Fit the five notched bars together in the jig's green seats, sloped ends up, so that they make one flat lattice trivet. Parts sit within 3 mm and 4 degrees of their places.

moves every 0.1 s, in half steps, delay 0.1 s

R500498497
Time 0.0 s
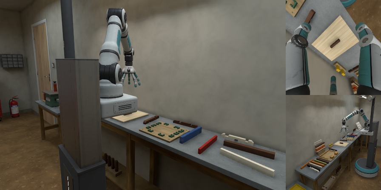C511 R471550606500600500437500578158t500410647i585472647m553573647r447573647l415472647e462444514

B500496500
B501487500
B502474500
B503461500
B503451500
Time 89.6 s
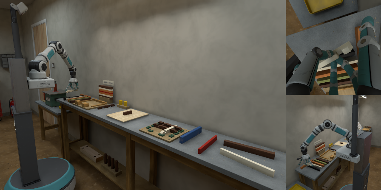C511 R282595804501600500591499458010t500487645i598468641m507511645r493511645l404469642e272468725

hold
B500496500
B501489500
B502481500
B503474500
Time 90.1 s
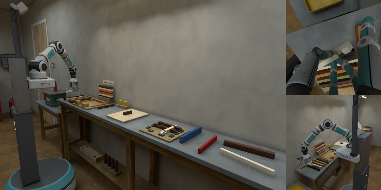C511 R285595801501600500591499458010t500487645i598468641m507511645r493511645l404469642e275468721

Rm494480487r506482488 B504467500
B505460500
B505454500
B506449500
B506444499
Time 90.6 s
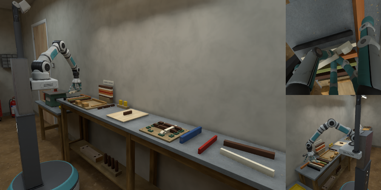C511 R302595784501600500591499458010t500486645i598468641m507511645r493511645l404469642e292468705

B507440499
Rm494479487r505482489 B507436500
B508434500
B508432500
B508431499
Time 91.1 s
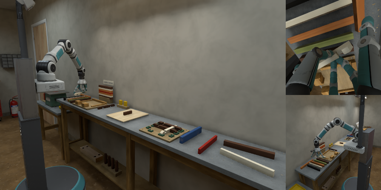C511 R325595762501600500591499458010t500486645i598468641m507511645r493511645l404469642e312468685

B507431499
B507432500
B507433500
Rt500523483m495479487r504482489 B507435500
B507439500
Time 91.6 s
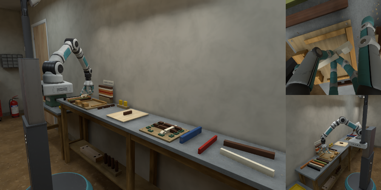C511 R352595735501600500591500458010t500486645i598468641m507511645r493511645l404469642e339468658

B507443500
B506447499
B505452499
B505459500
Rt500524483m496480488r503482490 B504465500
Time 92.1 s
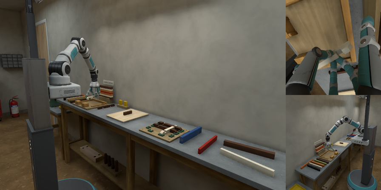C511 R375595712501600500591500458010t500486645i598468641m507511645r493511645l404469642e365468633

B503472500
B502479500
B502487500
B501494500
hold
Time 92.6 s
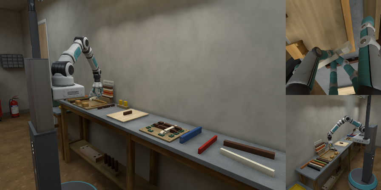C511 R383595705501600500591500458010t500486645i598468641m507511645r493511645l404469642e372468626

hold
hold
hold
Rm497479488r502482490
hold
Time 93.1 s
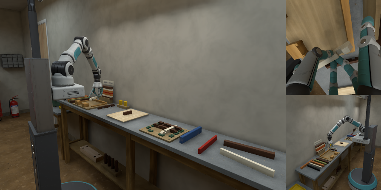C511 R383595705501600500591500458010t500486645i598468641m507511645r493511645l404469642e372468626

hold
R512492484500496500500
R526486467500492500500
R546486442500484500500
R563490422500476500500
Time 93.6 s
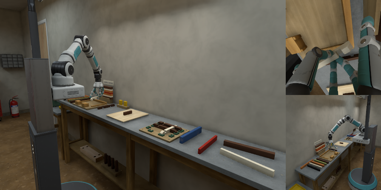C511 R388594698501600500593499464010t500486645i598468641m507511645r493511645l404469642e375464622

R575492411500470500500
R579494406500464500500
R579496406500460500500t500524482m498479488r501482490
R579496406498458499500
R580496405498456499500
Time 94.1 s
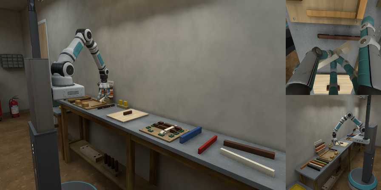C511 R410593673500600501600500499010t500486645i598468641m507510645r493511645l404469642e385454609

R578498404498452499500
R578498404500450500500
R580498405500448500500
R580498405498446499500r500483491
R579498406498446499500
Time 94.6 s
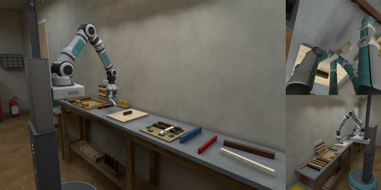C511 R430593649499600501591500541010t500486645i598468641m507510645r493511645l404469642e393449599

R579498406498444499500
R580498405498442499500
R580498405498442499500
R582498406498442499500
R582498406498442499500
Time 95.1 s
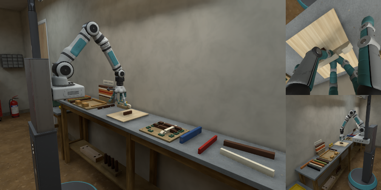C511 R455593621499600501552500585010t500486645i598468641m507510645r493511645l404469642e406448584

R582498406498442499500
R582498406500444497500
R580498405498444499500t500525482m499479488
R580498405498444499500
R582500406498446499500
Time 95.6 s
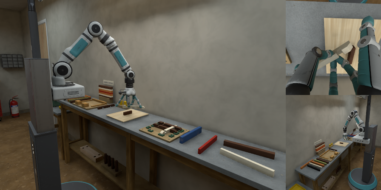C511 R477592595499600500501500600010t500486645i598468641m508510645r493511645l404469642e416451572

R581500408498448499500
R581498408498450499500
R579498406500452497500
R579500406500456497500r499483492
R579504406498458499500
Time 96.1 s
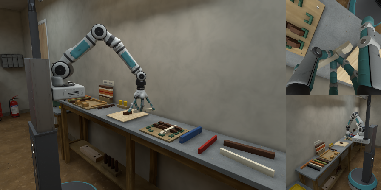C511 R500593568500600500456500590010t500486645i598468641m508510645r493511645l404469642e427459561

R578508408498462499500
R574516413500466500500
R568522418500470500500
R555532433500478497500
R538538453500486497500
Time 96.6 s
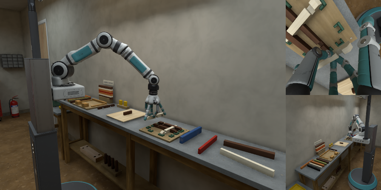C511 R518598547499600500432499573010t500486645i598468641m508510645r493511645l404469642e437471551

R520534475500492497500
R507526490m500479489r498483492
R501512498
hold
hold
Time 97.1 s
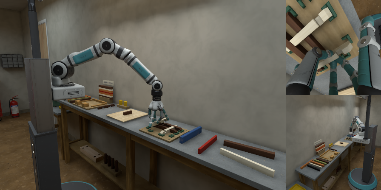C511 R523605542500600500428500569011t500486645i598468641m508510645r492511645l404469642e442480548

hold
R497498500
hold
R495498504
hold
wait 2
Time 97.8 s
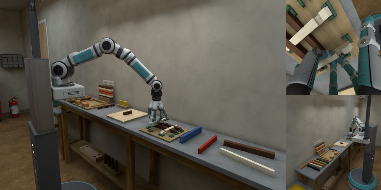C511 R523605542500600500428500569011t500486645i598468641m508510645r492511645l404469642e442480548

R497498500i505498496m501479489l495498496
hold
Ri505498496l495498496
Ri505498496l494498495
Rm500479489l493498494
Ri505498496l493498494
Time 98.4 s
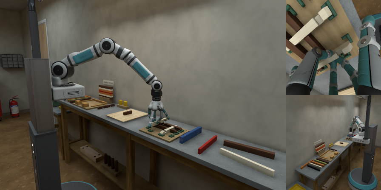C511 R523605542500600500428500569011t500486645i600468640m508510645r492511645l396466636e442480548

Ri505498496l492498493
hold
hold
R494506501500502497500
R492514501500504493500
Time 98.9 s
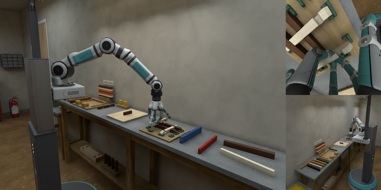C511 R522606542501600500429501570011t500486645i601467639m508510645r492511645l388464629e442480548

R494516501
R497516500
R497516500
R497514500
R498512499
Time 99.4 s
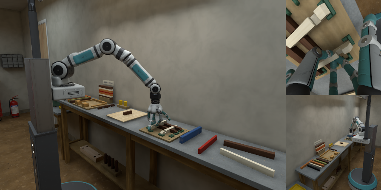C511 R522611542503600500429502571011t500486645i601467639m508510645r492511645l388464629e443482548

R498512499
R497510500
R497506500
hold
hold
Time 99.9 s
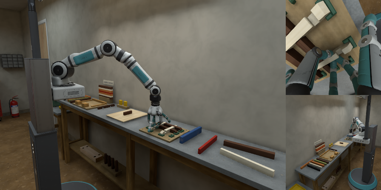C511 R522614542503600500429502571011t500486645i601467639m508510645r492511645l388464629e444483548

R497498500t500519487i504499497m496486492r502489494
R497496500t500507496i502500499m500494498r499495498
Rt500499500i500500501m501500500r499500500
R497496500m501500500r499500500
R497494500m501501500r499501500
R497490500t500500499
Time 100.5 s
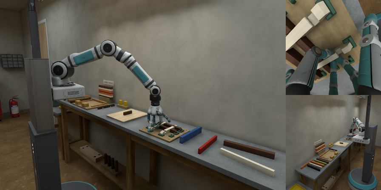C511 R522614542503600500429502571014t500483646i601467639m508512646r492512645l388464629e444483548

R497480500t500498499m502502499r498502499
R496468502500502500500t500493500i505498496m506507500r495506500
R489448509500508500500t500488501i508497493m508510501r493509501
R479434522500516500500t500487501i508498493m508511501r492511501l500500501
R459434547500526500500i507498494m506509501r493509501
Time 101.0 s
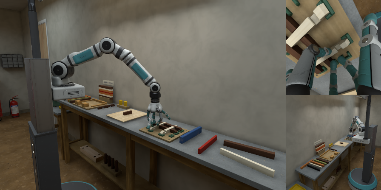C511 R521605544503600500433502574033t500474646i603466637m514519646r487519646l388464629e440475549

R438446574500536500500l500500501
R426460590500544500500l500499500
R423474595500548503500m501501500
R423486595500552503500
R423494595502558501500
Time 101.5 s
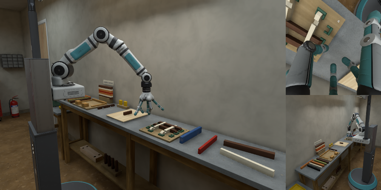C511 R503593566503600498466502594048t500468646i606465635m519526647r481526646l388463630e427459561

R424496596502562501500l499500499
R423496597502564501500
R422498596502566501500
R423500595502568501500l498500498
R424498596502570501500
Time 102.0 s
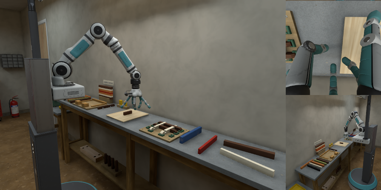C511 R482593593501600498526502596049t500468646i606465635m519526647r481526646l389464631e417452574

R423498595502572501500
R423498595502572501500l497499497
R423500595503572500500
R424500593503572500500
R425498594503572502500l498499498
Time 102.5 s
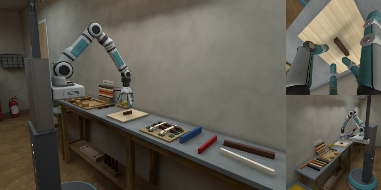C511 R460593620501600498582501558049t500468646i606465635m519526647r481526646l388464630e408450587

R424498596503572502500
R424498596503570500500
R425498594503566500500
R425498594502564501500
R425500594502562501500
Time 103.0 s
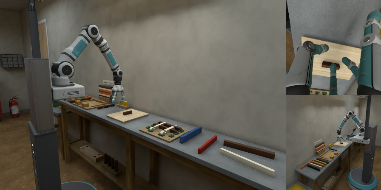C511 R442593645500600499600500502049t500468646i606465635m519526647r481526646l387463629e400451597

R424500596503560500500
R425502594503556500500
R425508591502552501500
R429516589502546501500
R434524583503538500500
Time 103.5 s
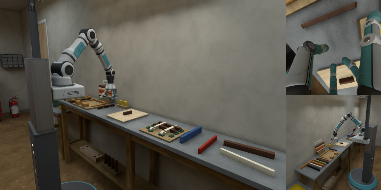C511 R418595675500600499583500445049t500468646i606465635m519526647r481526646l387463629e389459613

R445532567503528500500
R462536547502520501500
R480534525502510501500
R491528509
R498514499
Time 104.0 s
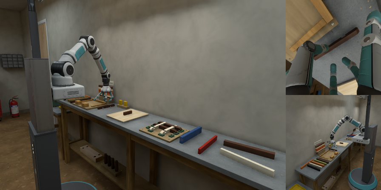C511 R407604689500600499571500429049t500468646i606465635m519526647r481526646l387463629e386468622

Ri504499497
hold
hold
Ri504499496
hold
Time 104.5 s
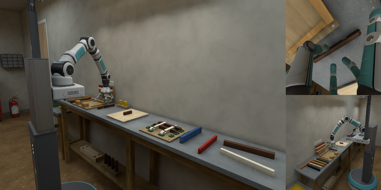C511 R407606689500600500571500430049t500468646i609464632m519526647r481526646l387463629e386468623

Ri503499497
R502496494
hold
hold
hold
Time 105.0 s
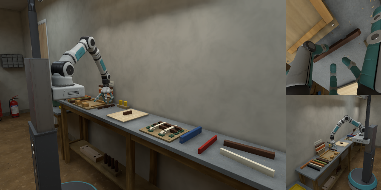C511 R408605689500600500571500430049t500468646i613464629m519526647r481526646l387463629e386468622

R500506497t500503500m498498500r502498500
R500514497t500506500m496495500r504495500
R500524497500502500500t500509500m495492500r505493500
R497532498t500510500m494491500r506491500
R498534496t500511500m493490500r507491500
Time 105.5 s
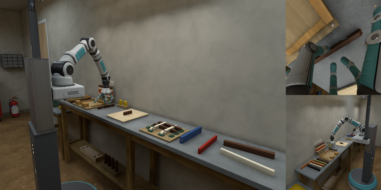C511 R408609689500600500571500429038t500473646i613464629m516522647r484522647l387463629e386470624

R500530497501500498500t500511500m493490500r507490500
R500522497t500503499m498497499r502498499l501500500
R500512497t500511494i497501503m493491494r506491494l502501502
Rt500519488i494502505m490485489r510486490l505502504
Rt500524484i494502505m487482486r513482487l506502505
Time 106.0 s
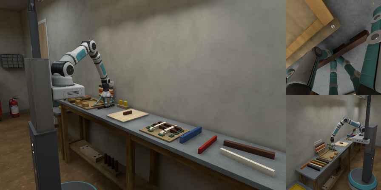C511 R407617689500600500570500429012t500486645i612464630m508512645r492512645l390464632e387475627

Ri494502505m489482487r511483488l506502505
Ri494502505l504501503
Ri494502505m490483488r509483488l502501502
Ri494502504
R500494497i494502504m491482488l501500500
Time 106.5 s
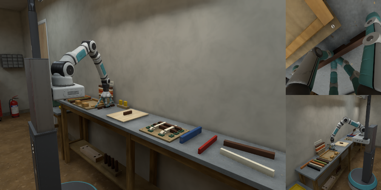C511 R407617689500600500570500429010t500487645i602467638m507511645r494511645l400467640e387475627

R500480500i494502504
R501462498500498500500i494502503r508482488l502501501
R506436487499494502500l505502503
R519416474500490500500
R538420446500486500500i496501502l505502503
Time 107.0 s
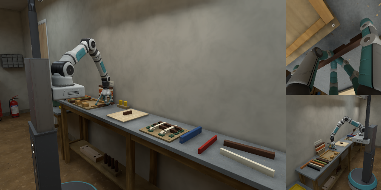C511 R409606687500600500573500431009t500487645i593470643m507511645r494511645l403469642e386466620

R556438422500482500500
R569458407499480502500
R574472403499478502500i498501501m492482488l502500501
R574484403498476499500
R572492402498474499500
